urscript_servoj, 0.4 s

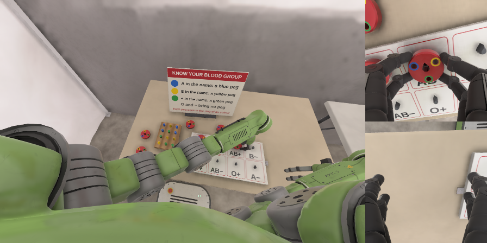R joints 60 -28 81 54 128 138 -22, 270 -527 109, 0 0 -100, 1 100 0, 126, tips 18 -74 147, 18 74 147, -18 74 147, -18 -74 147. L joints -53 31 28 32 144 112 -88, 414 -250 45, 0 -1 -100, -25 -97 1, 39, tips 19 27 145, 18 -28 145, -18 -28 145, -18 28 145. Torso joints 735. Base. Camera 97 9 766, 49 8 -87, 16 -99 0
servoj([1.0490, -0.4832, 1.4217, 0.9423, 2.2272, 2.4084, -0.3886]) # right
rq_move(0) # right
set_thumb([0.018, -0.074, 0.147]) # right
set_index([0.018, 0.074, 0.147]) # right
set_middle([-0.018, 0.074, 0.147]) # right
set_ring([-0.018, -0.074, 0.147]) # right
servoj([-0.9282, 0.5467, 0.4912, 0.5636, 2.5120, 1.9484, -1.5309]) # left
rq_move(176) # left
set_thumb([0.019, 0.027, 0.145]) # left
set_index([0.018, -0.028, 0.145]) # left
set_middle([-0.018, -0.028, 0.145]) # left
set_ring([-0.018, 0.028, 0.145]) # left
set_torso([0.735])
set_base([0.000, 0.000, 0.0000])

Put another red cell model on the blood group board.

servoj([-0.9286, 0.5590, 0.4489, 0.5588, 2.5380, 1.8974, -1.5056]) # left
rq_move(206) # left
set_thumb([0.018, -0.001, 0.134]) # left
set_index([0.019, 0.013, 0.126]) # left
set_middle([-0.017, 0.013, 0.126]) # left
set_ring([-0.018, -0.014, 0.126]) # left
